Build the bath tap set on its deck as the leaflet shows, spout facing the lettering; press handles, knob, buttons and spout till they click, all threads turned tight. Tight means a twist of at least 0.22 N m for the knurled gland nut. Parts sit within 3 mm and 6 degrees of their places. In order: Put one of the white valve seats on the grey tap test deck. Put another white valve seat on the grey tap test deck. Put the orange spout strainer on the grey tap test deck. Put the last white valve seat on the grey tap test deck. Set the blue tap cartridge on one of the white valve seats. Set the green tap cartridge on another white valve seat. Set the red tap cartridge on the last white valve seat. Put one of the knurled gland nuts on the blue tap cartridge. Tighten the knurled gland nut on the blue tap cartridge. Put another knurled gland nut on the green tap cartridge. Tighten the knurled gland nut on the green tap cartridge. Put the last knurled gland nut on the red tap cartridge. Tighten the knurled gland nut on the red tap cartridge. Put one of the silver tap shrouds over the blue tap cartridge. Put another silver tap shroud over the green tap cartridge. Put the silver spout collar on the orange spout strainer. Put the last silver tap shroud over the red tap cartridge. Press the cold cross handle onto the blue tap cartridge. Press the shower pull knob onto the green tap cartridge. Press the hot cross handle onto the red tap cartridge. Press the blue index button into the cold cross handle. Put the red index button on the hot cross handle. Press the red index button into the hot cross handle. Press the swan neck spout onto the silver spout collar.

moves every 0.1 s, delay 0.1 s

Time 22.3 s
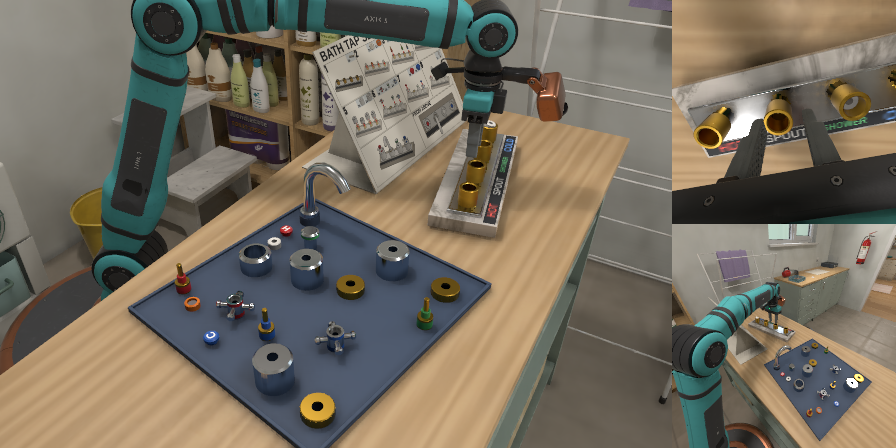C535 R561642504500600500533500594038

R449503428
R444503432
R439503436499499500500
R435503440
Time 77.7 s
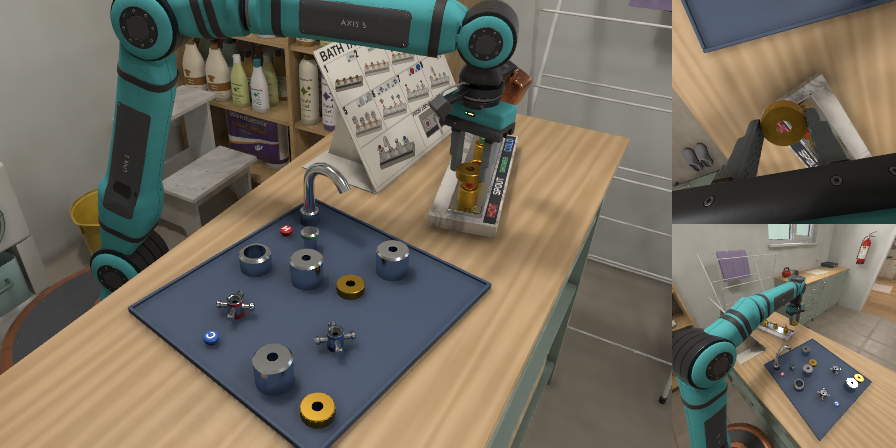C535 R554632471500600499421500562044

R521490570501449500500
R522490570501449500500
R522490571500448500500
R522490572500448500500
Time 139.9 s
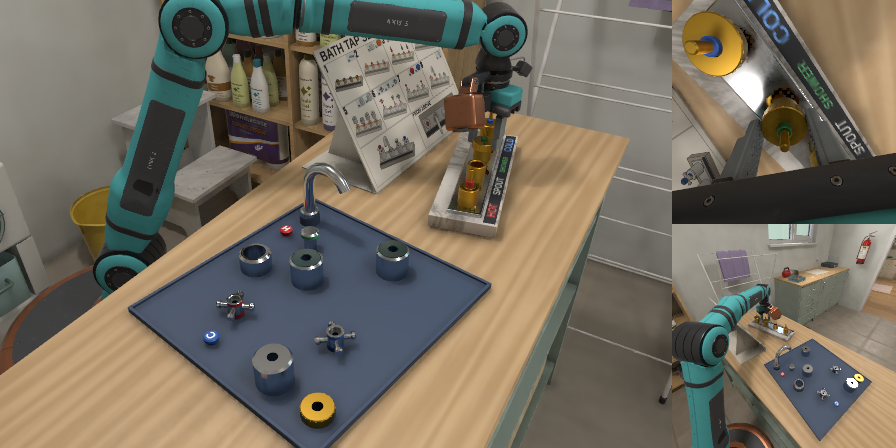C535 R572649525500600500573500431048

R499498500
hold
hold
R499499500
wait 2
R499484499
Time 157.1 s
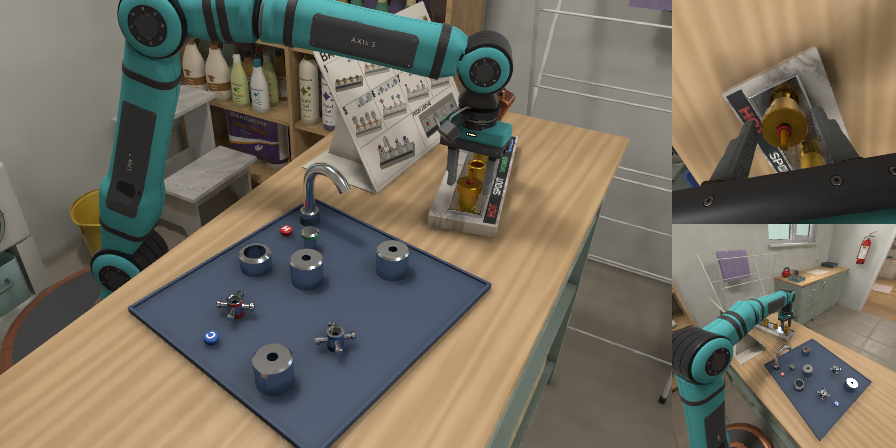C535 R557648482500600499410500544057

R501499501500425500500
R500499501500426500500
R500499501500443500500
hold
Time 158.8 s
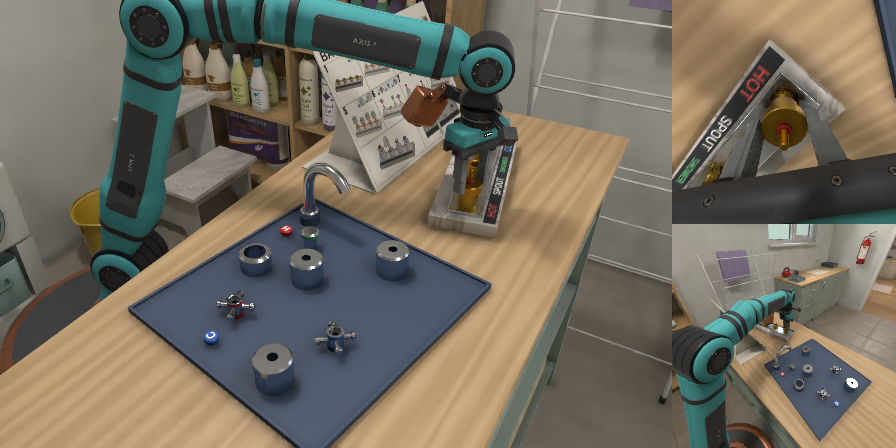C535 R557648482500600500413500451044

R498498500500574500500
R498498500500575500500
R498498500500576500500
R498498500500576500500
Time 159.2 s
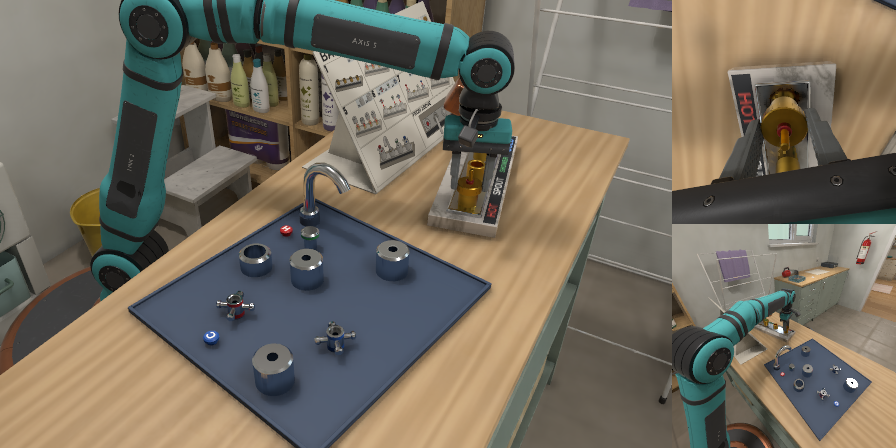C535 R557648482500600500404500527044

R498498501500575500500
R498498501500575500500
R498498501500575500500
R498498501500576500500
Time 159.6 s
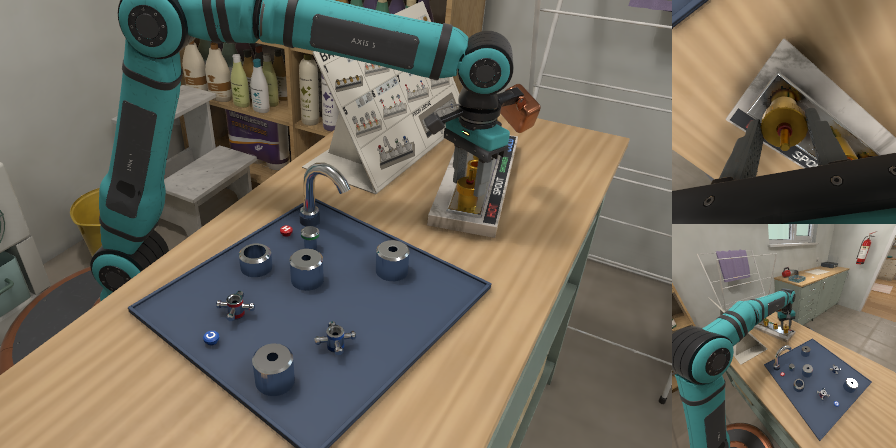C535 R557648482500600500455500589044

R498498501500576500500
R499498501500576500500
R499498501500576501500
R499498501500575501500
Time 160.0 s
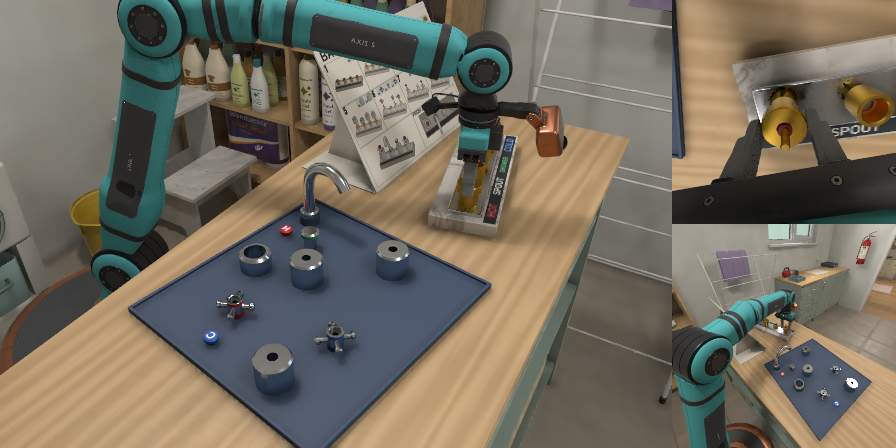C535 R557648483500600500537500593044

R499498501500575500500
R499498501500575500500
R499498500500576500500
R499498500500576500500
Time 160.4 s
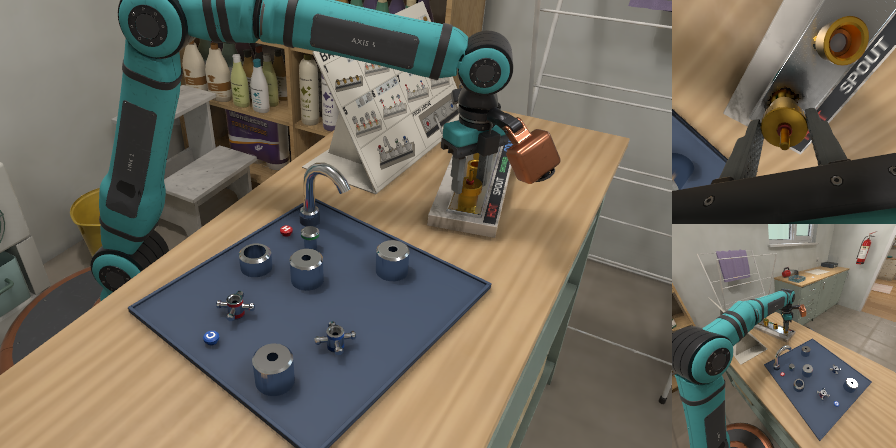C535 R557648483500600500593500536044

R499498500500576500500
R499498500500576500500
R499498500500575501500
R499498500500559501500
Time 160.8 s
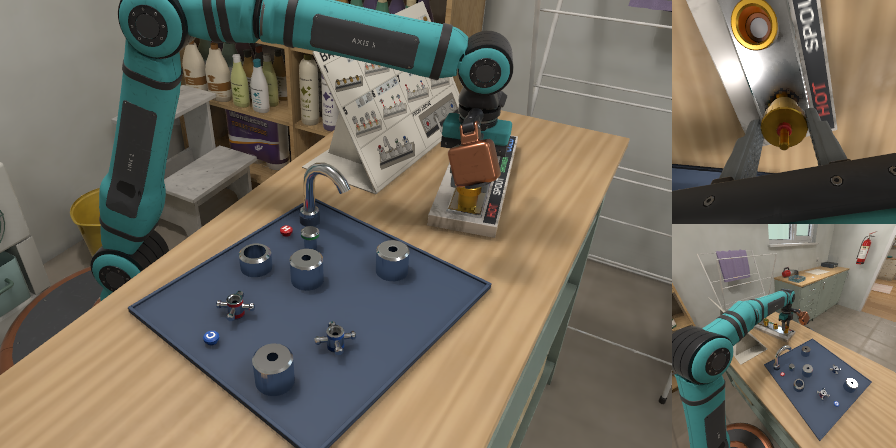C535 R557649483501600500589500454044

R499498500500536501500
hold
hold
hold
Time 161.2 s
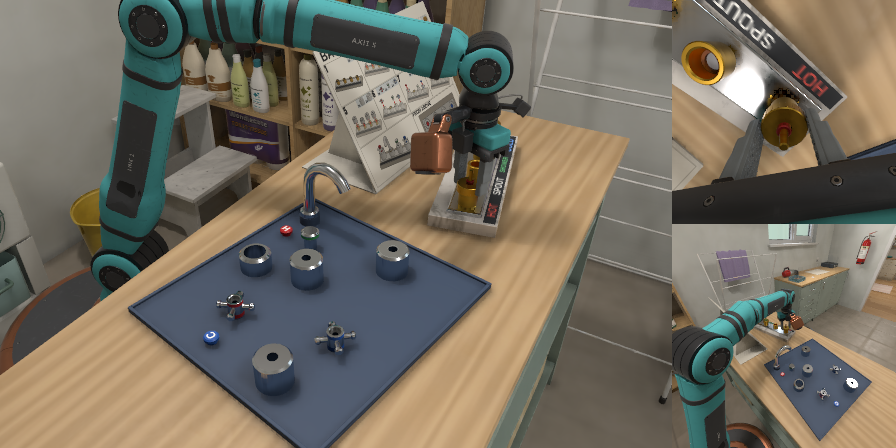C535 R557649483501600500555500417044

hold
R498498501500500500512
hold
hold
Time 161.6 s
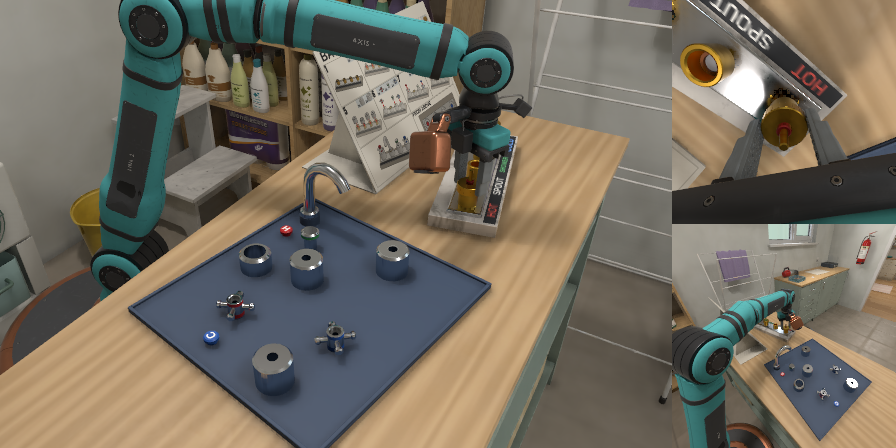C535 R557649483501600500554500416046

hold
R500500500500499501500
R499499500500483500500
R499499501500461500500
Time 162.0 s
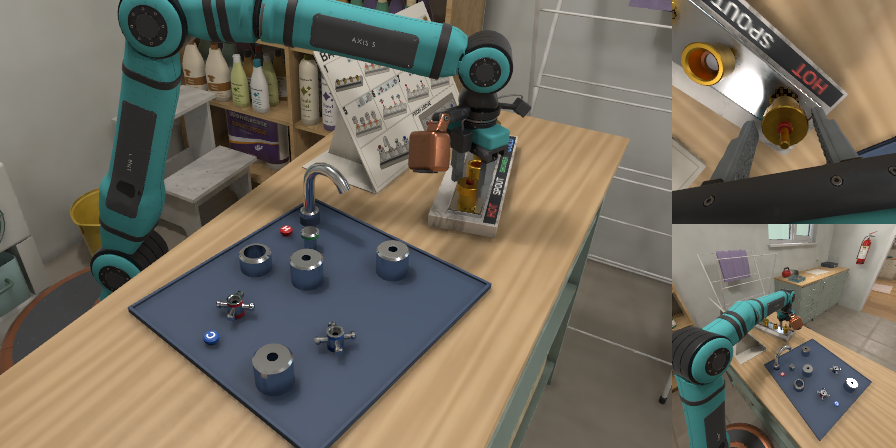C535 R557648483500600500554500416056

R498498501500441500500
R498498501500430500500
R498499501500426500500
R498499500500425500500
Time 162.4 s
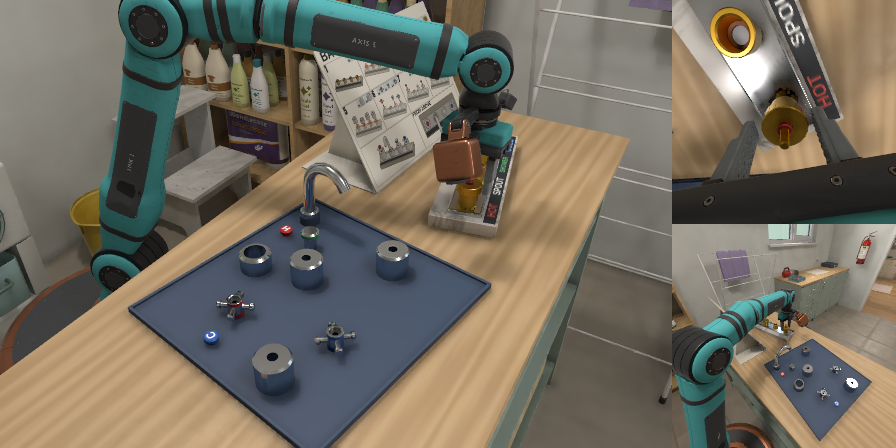C535 R557648483500600500589500454056

R498499500500425499500
R498499500500424499500
R498498500500424499500
R498498500500424500500
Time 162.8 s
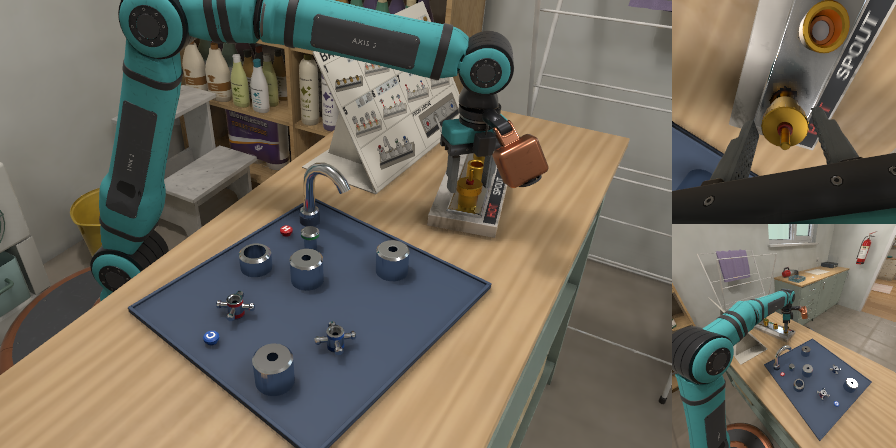C535 R557649483500600500594500534056

R499498500500425500500
R499499500500425500500
R499499499501425500500
R499499499501424500500
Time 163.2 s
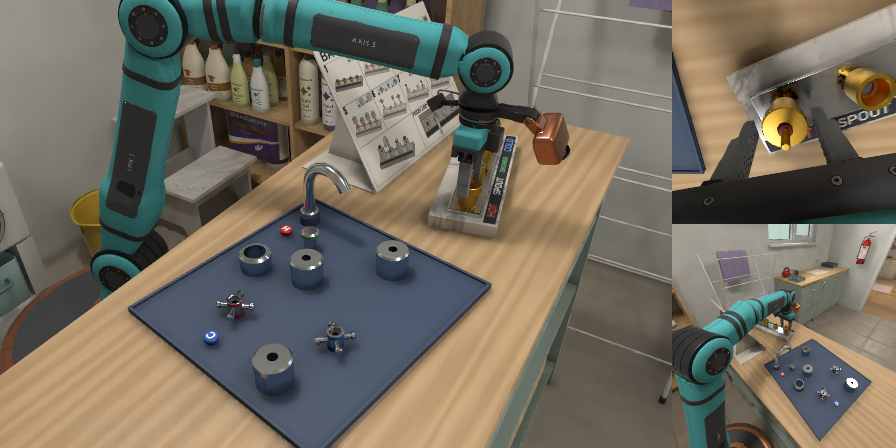C535 R556648482499600500538501593056

R499499499501424500500
R500499500500424499500
R500498500500425499500
R500498500500425500500
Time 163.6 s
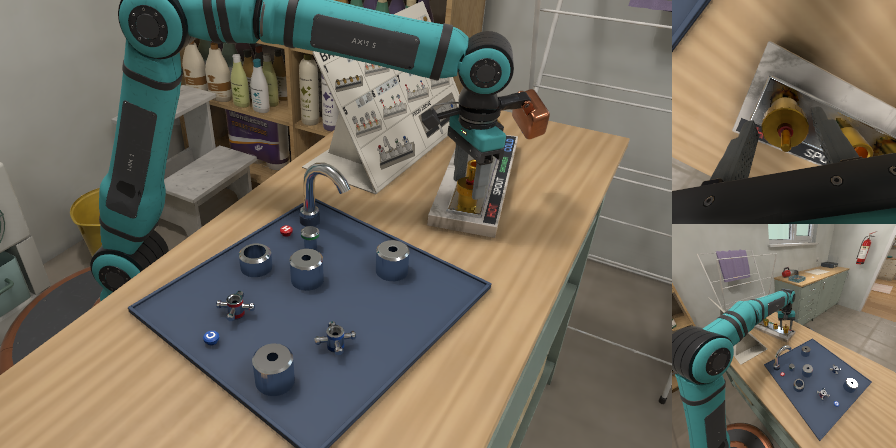C535 R556649482500600500456500590056

R500499500500425500500
R500499500500424501500
R500499501500424501500
R500498501500424501500
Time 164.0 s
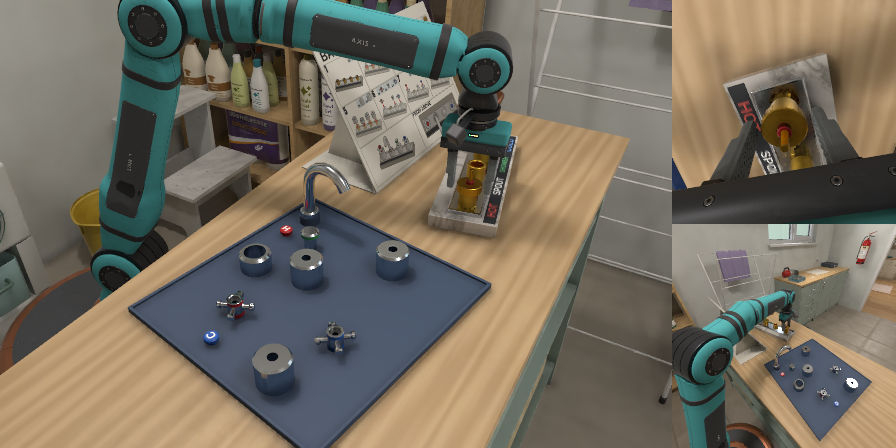C535 R557649482500600499404500528056

R500499501500425500500
R500499501500439500500
R500499501500462500500
hold
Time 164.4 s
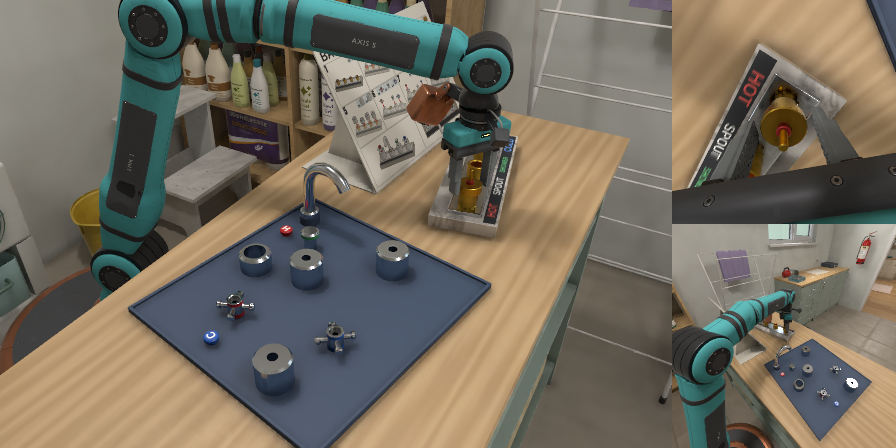C535 R557649482500600500413500450056

hold
hold
hold
R499498500500500500460
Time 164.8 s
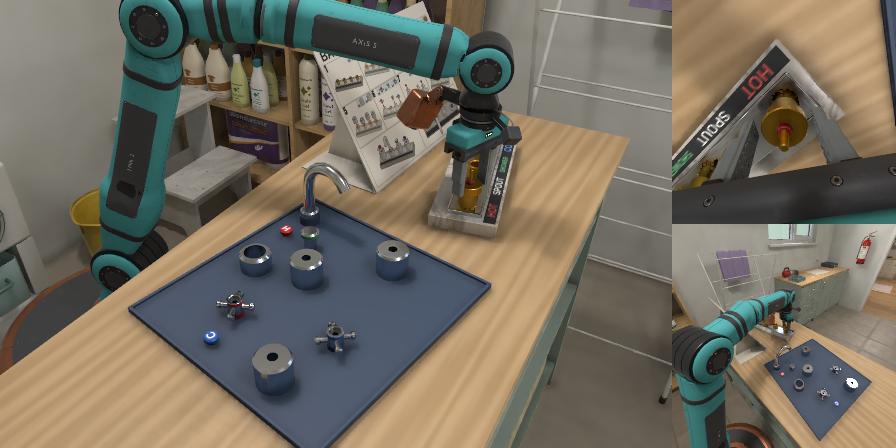C535 R557649482500600500422500437056

R499498500500500500460
R499498500500500500460
R499498501500500500490
R499498501500500500490
R499498501500514500490
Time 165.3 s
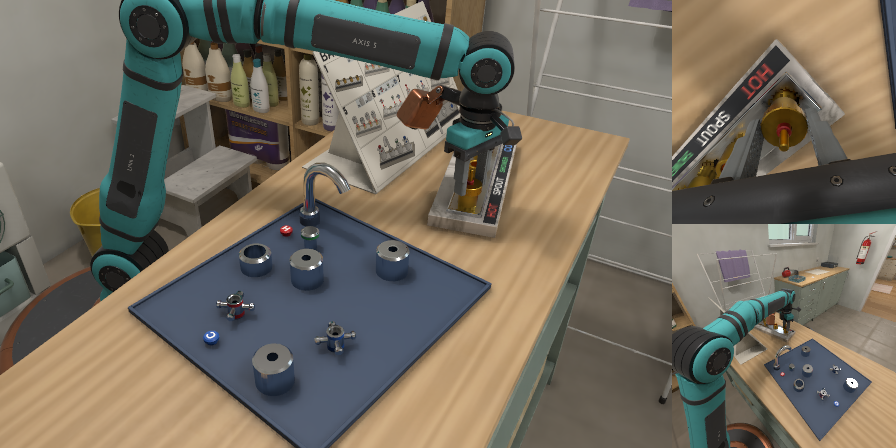C535 R557649482500600500422500437045

R498498500500537500500
R498499500500558500500
R498499500500569500500
R498499500500573500500
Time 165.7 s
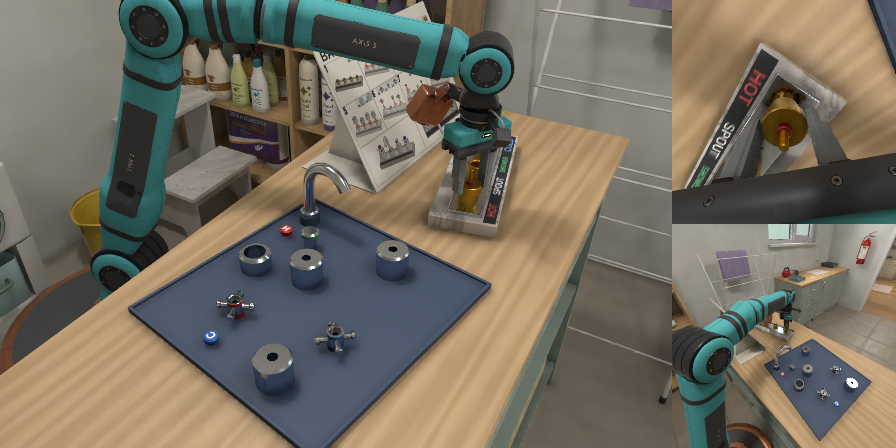C535 R557649482500600500407500464045

R498499500500575500500
R498499500500575500500
R498499501500576500500
R498499501500576500500
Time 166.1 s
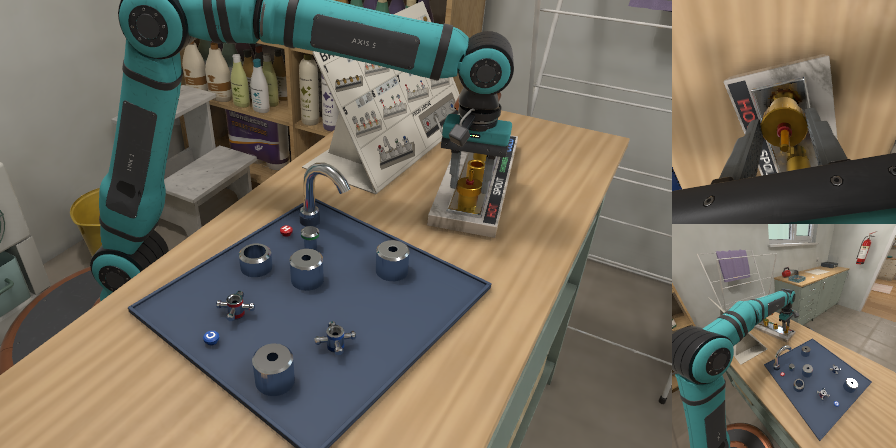C535 R557649482500600500410500543045

R498499501500576500500
R498499501500575500500
R498499501500575500500
R499499501500575500500
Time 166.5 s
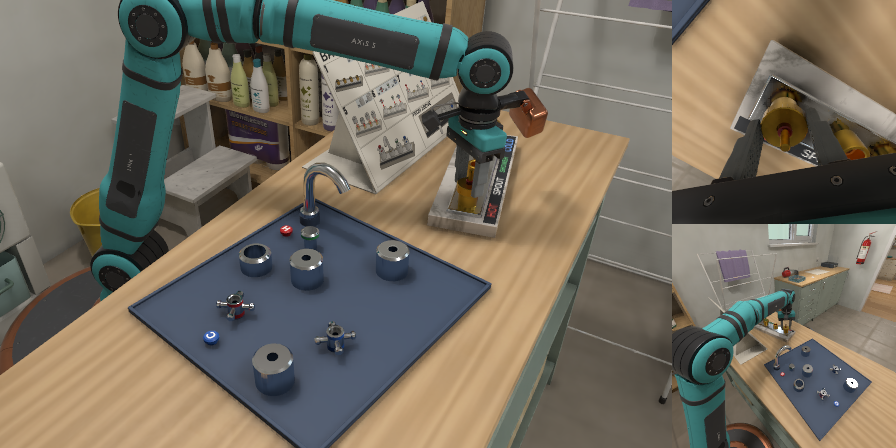C535 R557649482500600500471500596045

R499499501500576500500
R499499501500576500500
R499499501500576500500
R499499501500575500500
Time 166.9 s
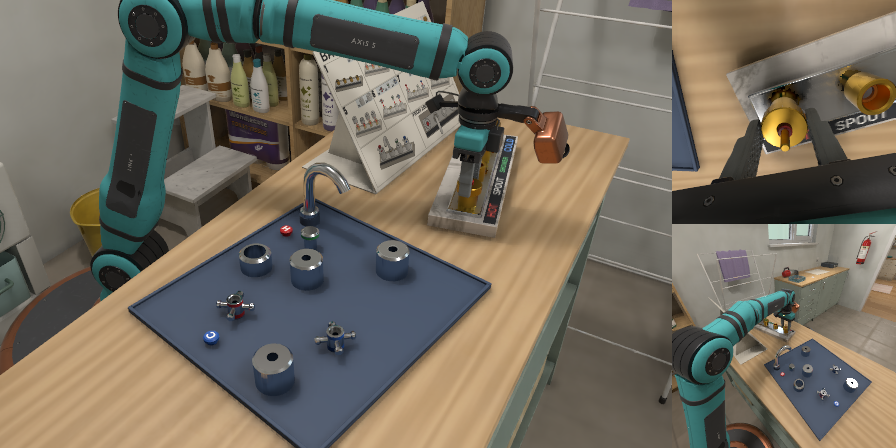C535 R557649483500600500552500586045

R499499501500575500500
R499499500500576500500
R499499500500576500500
R499499500500576500500
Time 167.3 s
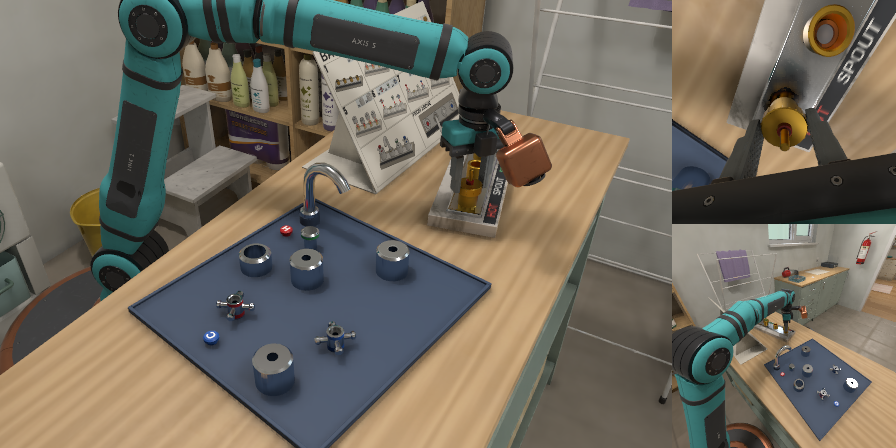C535 R557649483500600500598500520045

R499499500500575500500
R499499500500575500500
R499499500500563500500
R499499500500541501500
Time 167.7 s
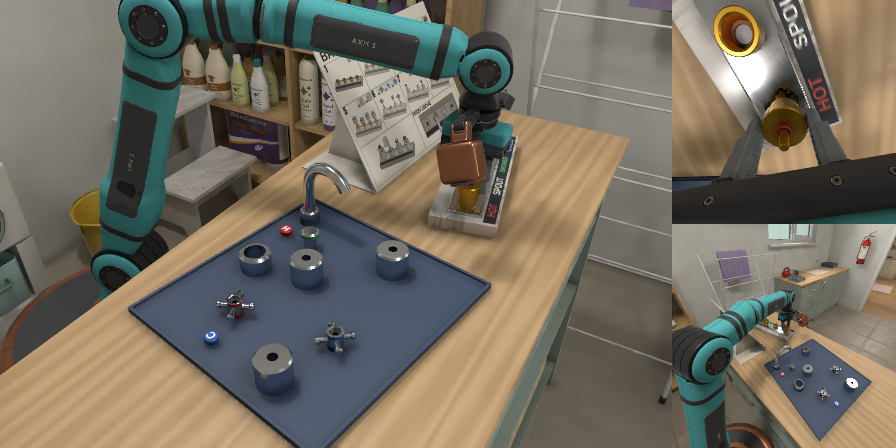C535 R557649483501600500580500441045

hold
R498498500500507501500
hold
hold
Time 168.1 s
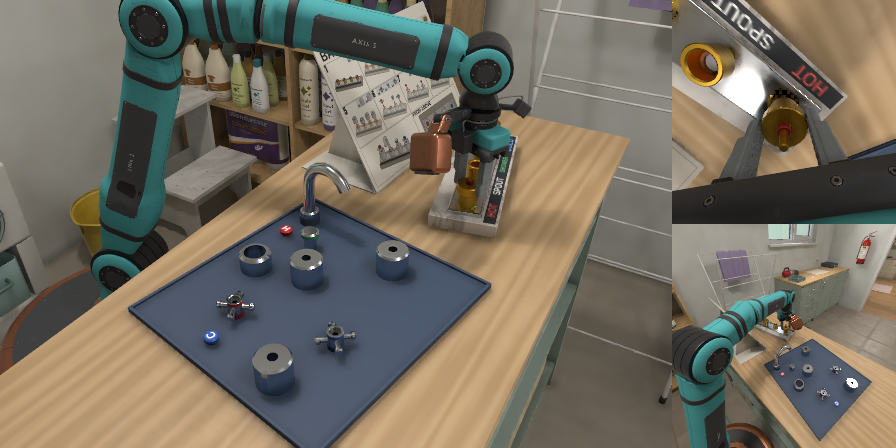C535 R557649483500600500554500416045

hold
R498498501500500500512
hold
hold
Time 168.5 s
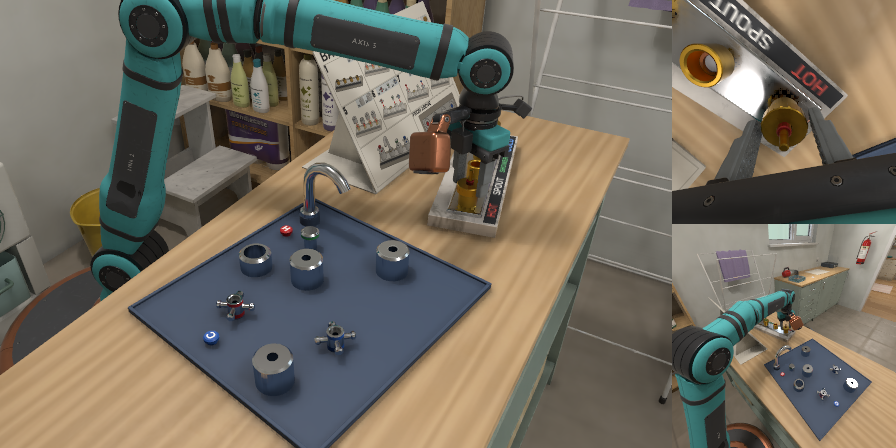C535 R557649483501600500554500416057

hold
R500500500500487500500
R499499500500465500500
R498499501500444500500
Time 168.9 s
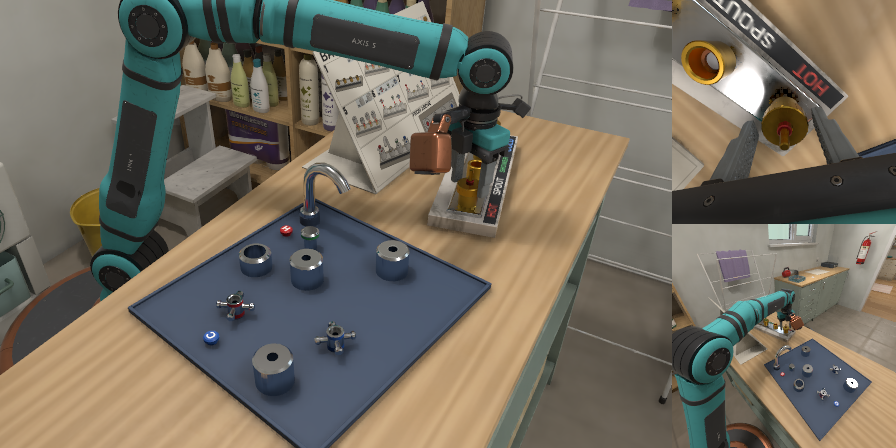C535 R557649483500600500559500419057

R498498501500431500500
R498499501500427500500
R498499501500425500500
R498499500500425499500
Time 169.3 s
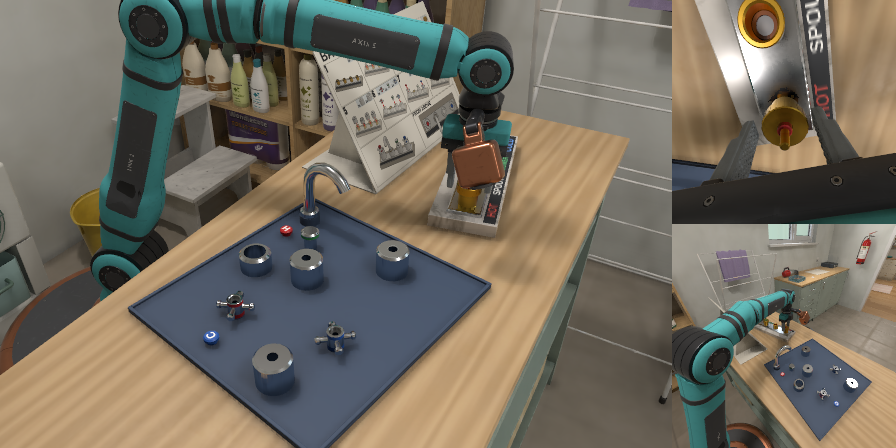C535 R557649483500600501598500479057

R498498500500424499500
R498498500500424499500
R498498500500424499500
R499499500500425499500
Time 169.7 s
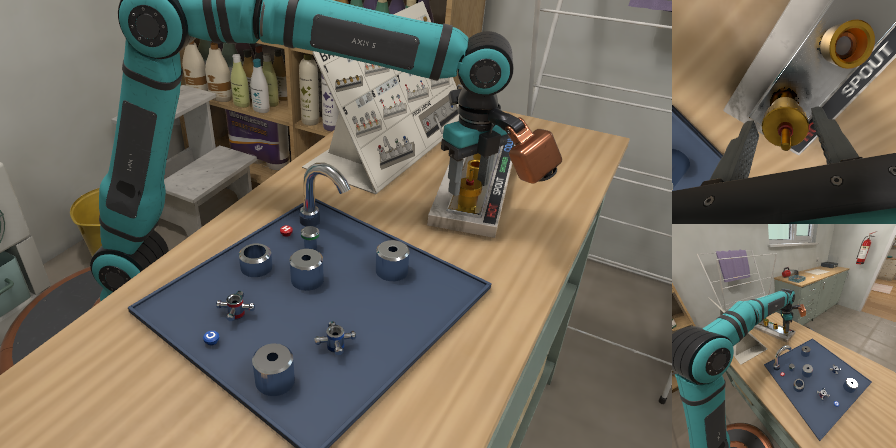C535 R557649483500600500581500559057

R499499499500425500500
R499499499500425500500
R499499499500424500500
R499498500500424500500
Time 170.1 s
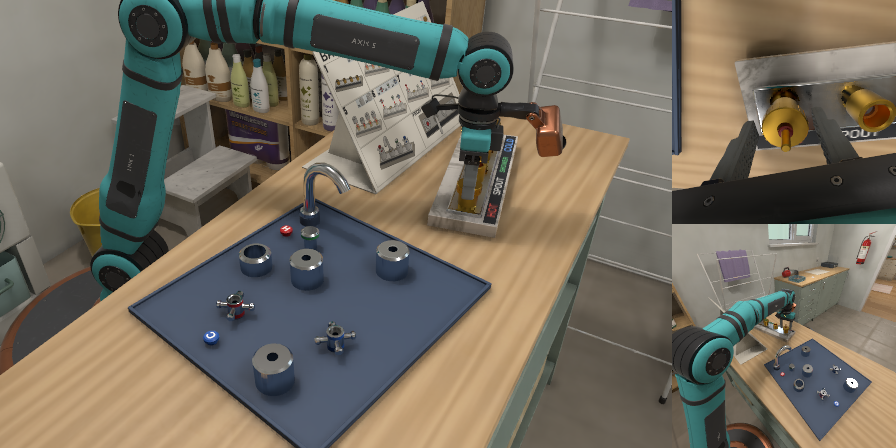C535 R556649482499600500511500599057

R499498500501424500500
R500498500501425500500
R500499500501425500500
R500499500500425500500
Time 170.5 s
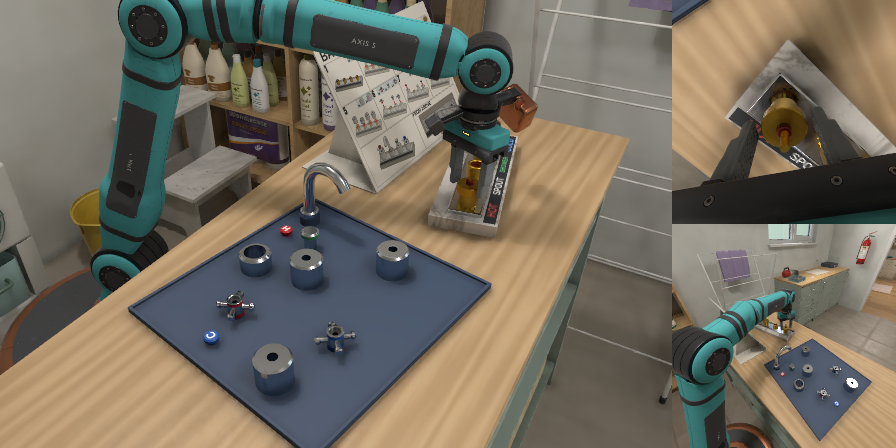C535 R557649482500600500434500575057

R500499500500425500500
R500499501500424500500
R501499501500424500500
R501499501500424500500
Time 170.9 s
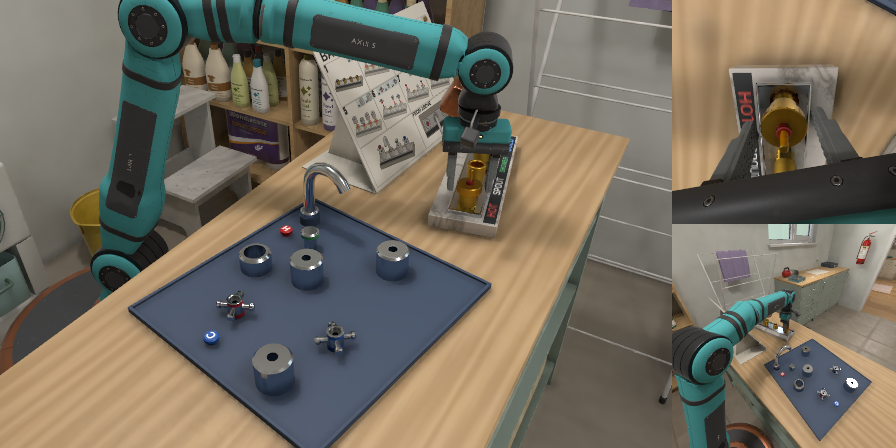C535 R557649482500600500400500501057

R500498501500435500500
R499498501500457501500
hold
hold
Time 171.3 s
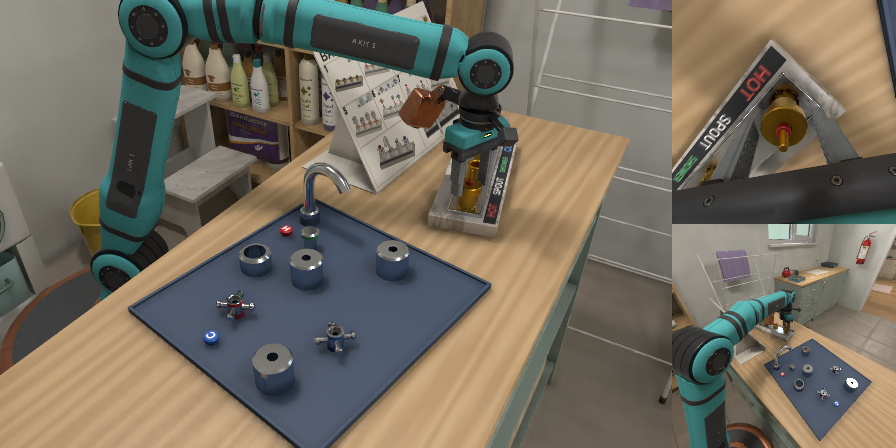C535 R557649482500600500420500440057

hold
hold
R499499500
R499499500500500499460
R499499500500500499460
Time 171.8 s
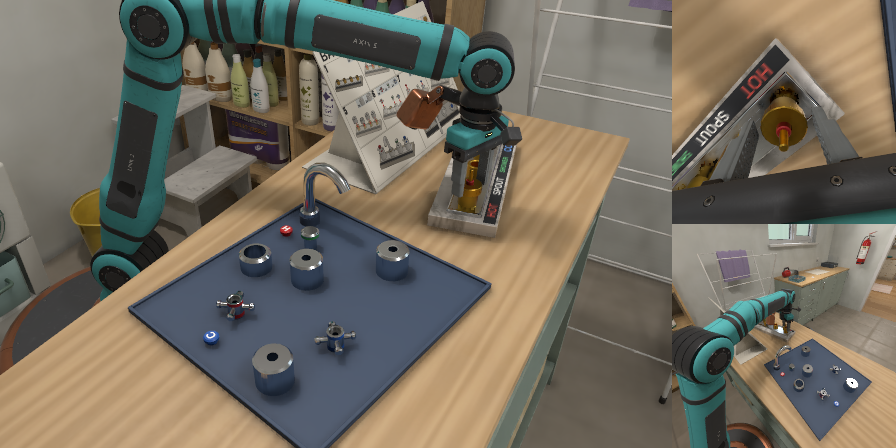C535 R557649482500600500422500437057

R499498501500500500460
R499498501500500500490
R499498500500511500490
R499498500500532500490
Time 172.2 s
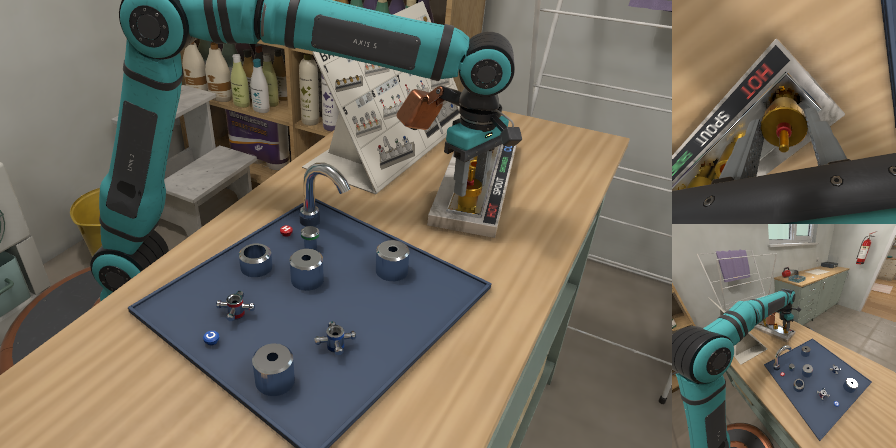C535 R557649482500600500422500437044

R498499500500554500500
R498499500500567500500
R498499500500573500500
R498499500500575500500
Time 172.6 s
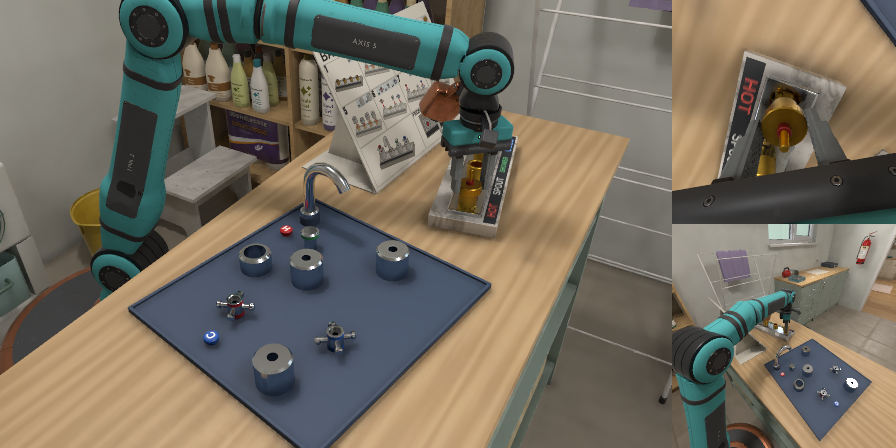C535 R557649482500600500401500488044

R498499500500575500500
R498499500500575500500
R498499501500575500500
R498499501500576500500
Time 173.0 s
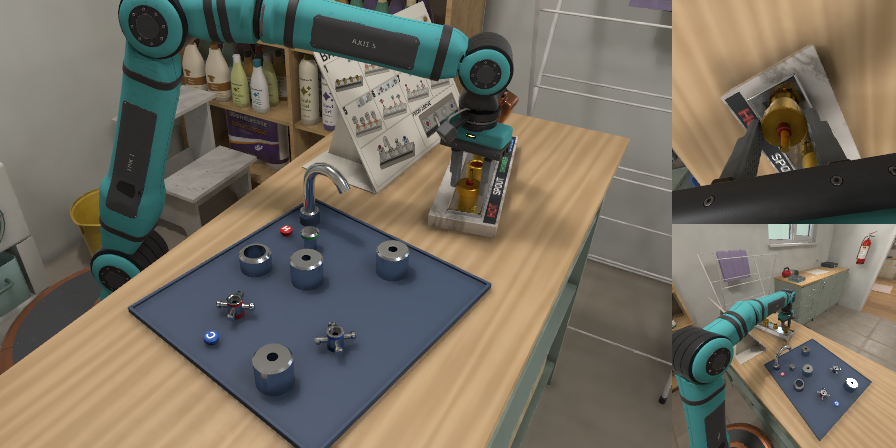C535 R557649482500600500424500565044

R498499501500576500500
R498499501500576500500
R498499501500576500500
R498499501500576500500
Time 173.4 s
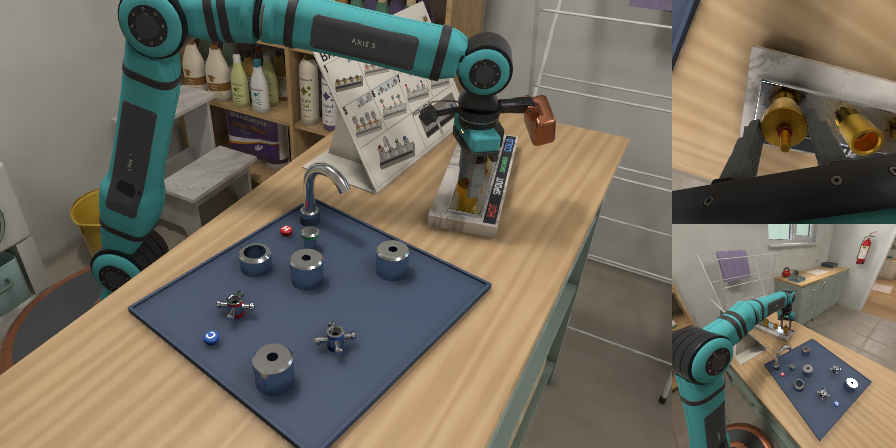C535 R557649482500600500498500600044

R499499501500575500500
R499499501500575500500
R499499501500575500500
R499499501500576500500
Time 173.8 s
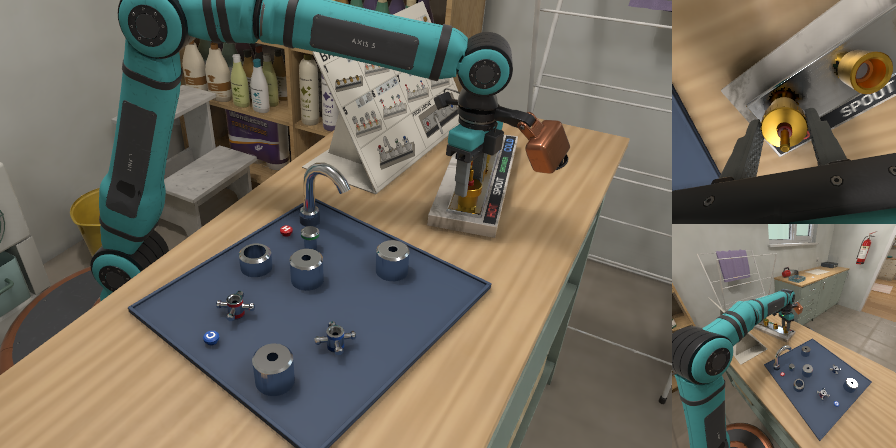C535 R557649483500600500572500569044

R499499501500576500500
R499499500500576500500
R499499500500575500500
R499499500500575500500
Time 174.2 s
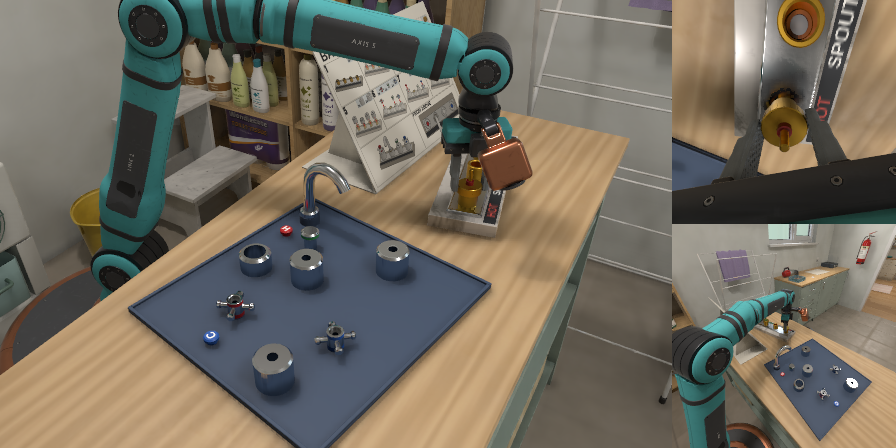C535 R557649483500600500600500492044

R499499500500576500500
R499499500500567501500
R499499500500546501500
hold
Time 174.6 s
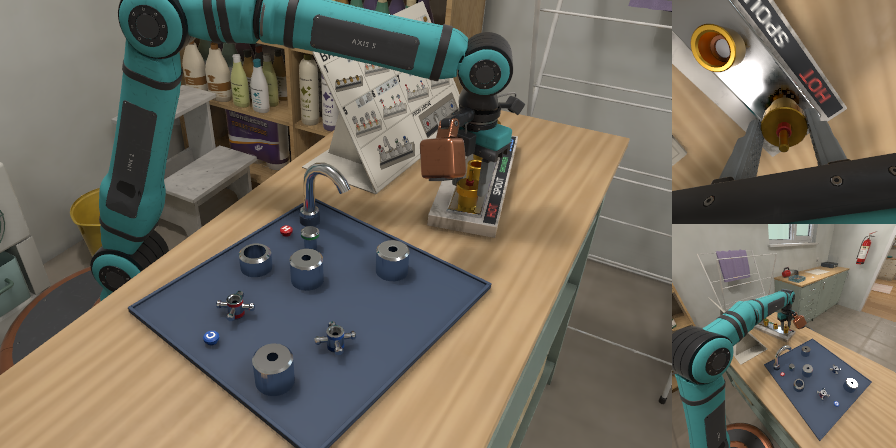C535 R557649483501600500565500424044

hold
hold
R499498501500503500500
hold
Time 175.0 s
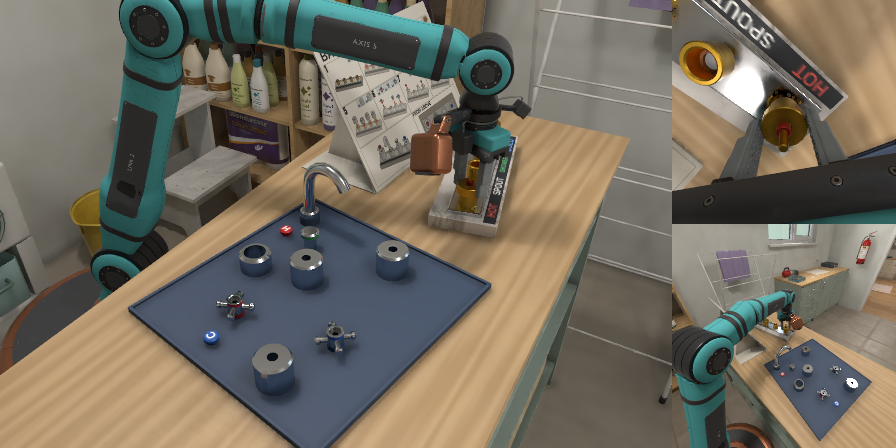C535 R557649483500600500556500417044

hold
R499498501500502500514
hold
hold
hold
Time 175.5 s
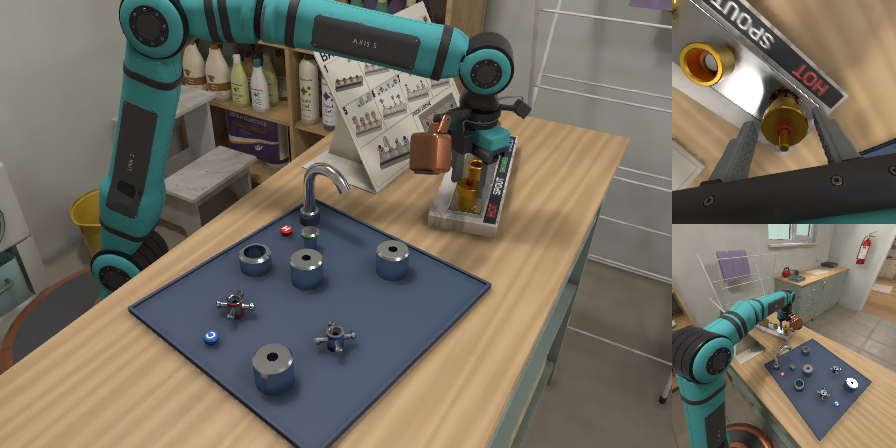C535 R557649483500600500554500416058

hold
hold
R497487499500500500510
R494476495500498500500
R483469484500494500500
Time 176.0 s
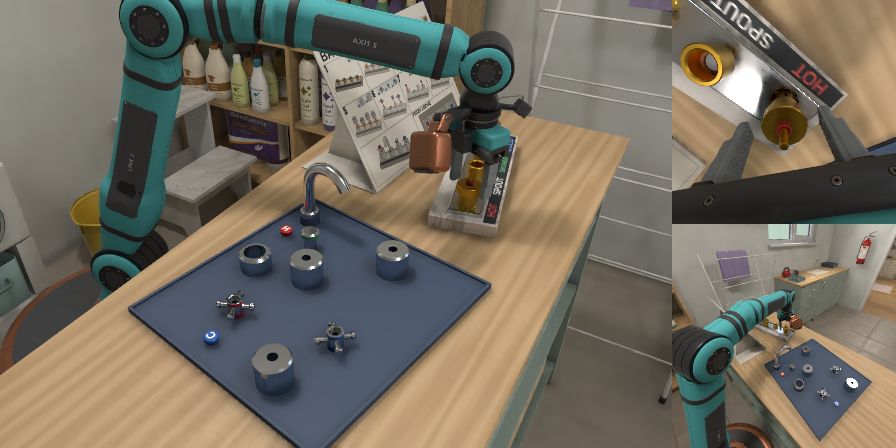C535 R557648482500600500554500416068

R472472473500488500500
R462481462500482500500
R456490456500477500500
R454498453500473500500
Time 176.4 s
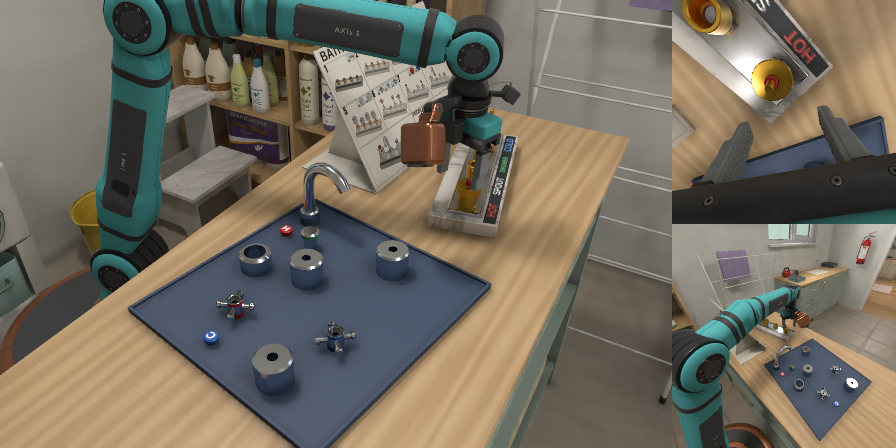C535 R549640474500600500565500424068

R453502452500471500500
R453503452499470500500
R453504453499471500500
R454506454499474500500
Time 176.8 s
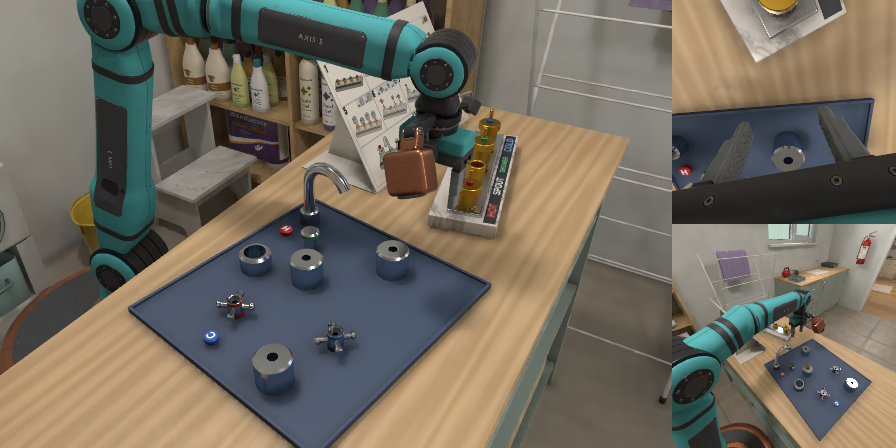C535 R534640459500600501586500448068

R457510457499477500500
R465514465499484500500
R475517476499489500500
R485514487
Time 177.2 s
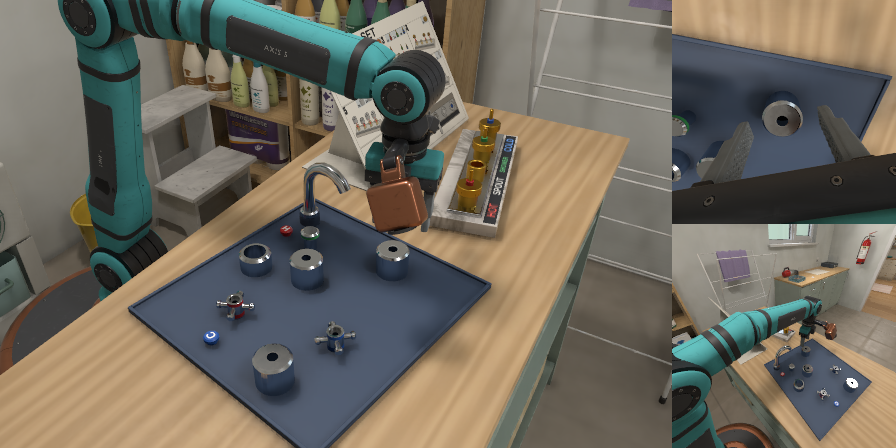C535 R521644446500600501595500470068

hold
hold
hold
hold
R501510500
